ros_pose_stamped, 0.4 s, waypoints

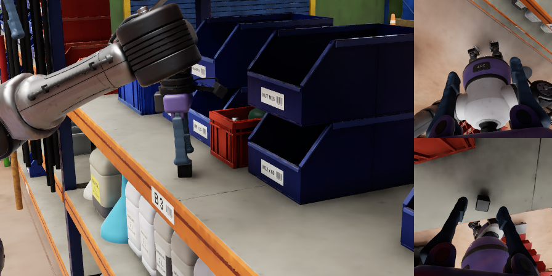R 333 -456 51, 2 -6 -100, -95 -31 0, 61. L 305 -48 280, 0 0 -100, 0 -100 0, 100. Camera -739 -949 405, 89 37 -27, 38 -93 -2
right_pose: {position: {x: 0.3327, y: -0.4556, z: 0.0512}, orientation: {x: 0.809, y: -0.588, z: 0.024, w: 0.017}}
right_gripper: {position: 0.0610}
left_pose: {position: {x: 0.3047, y: -0.0477, z: 0.2803}, orientation: {x: 1.000, y: 0.001, z: 0.000, w: 0.001}}
left_gripper: {position: 0.1000}

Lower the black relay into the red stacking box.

right_pose: {position: {x: 0.3326, y: -0.4557, z: 0.0492}, orientation: {x: 0.814, y: -0.581, z: 0.025, w: 0.017}}
right_gripper: {position: 0.0530}
left_pose: {position: {x: 0.3046, y: -0.0476, z: 0.2802}, orientation: {x: 1.000, y: 0.001, z: 0.000, w: 0.001}}
